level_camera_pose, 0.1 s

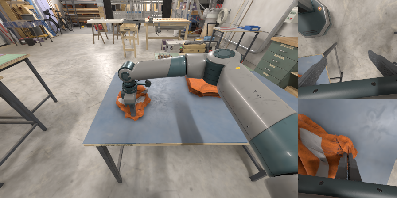R -87 477 435, 0 100 1, 0 1 -100, 4. L -514 213 209, 0 100 0, -100 0 0, 128. Base. Head 0 40. Camera 1305, 0 65 76, 100 0 0
R478619359500600501500501400004 L372553302500600500400500500128 B500500500 E500500

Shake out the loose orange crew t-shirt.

R479613360500600500500500400000
